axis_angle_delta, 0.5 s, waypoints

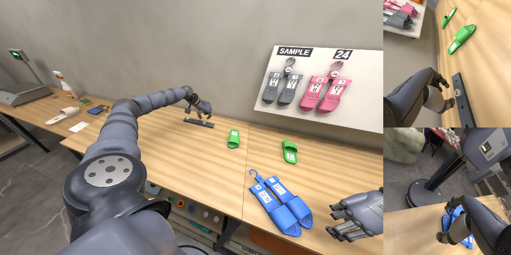R 500 -155 77, 4 10 -99, -94 33 0, 61, tips 15 8 124, 23 85 125, 6 85 125, -10 40 66, -21 39 60. L 613 504 62, 25 23 -94, -66 75 0, 17, tips 15 -24 124, 16 -69 126, 6 -43 74, -10 -40 66, -22 -39 60. Base. Head 48 40. Camera 107 63 536, 51 57 -64, 74 -67 0

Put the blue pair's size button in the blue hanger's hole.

right position: 0.0 0.0 0.0; gripper: 6.2; thumb: 0.0 0.0 0.0; index: 0.0 0.0 0.0; middle: 0.0 0.0 0.0; ring: 0.0 0.0 0.0; little: 0.0 0.0 0.0
left position: 0.3 0.0 -3.7; gripper: 1.7; thumb: 0.0 0.0 0.0; index: -0.1 -0.1 0.0; middle: 0.0 0.0 0.0; ring: 0.0 0.0 0.0; little: 0.1 0.0 -0.1
base: 0.0 0.0 0.0
head: -0.1 0.0
